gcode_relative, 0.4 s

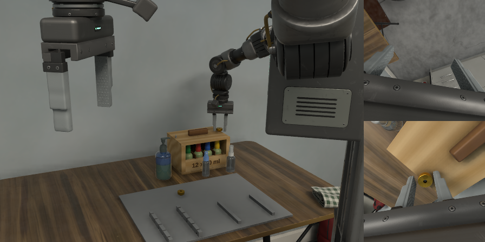R 341 -728 902, 0 0 -100, 100 9 0, 34. L 368 445 1301, 0 0 -100, 0 100 0, 110. Base. Camera 124 914 1441, 22 -93 -29, -97 -23 0

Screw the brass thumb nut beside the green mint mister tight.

T1 G91 G1 X0.4 Y-0.3 Z0.0 A0.0 B0.1 C39.5 S40.0
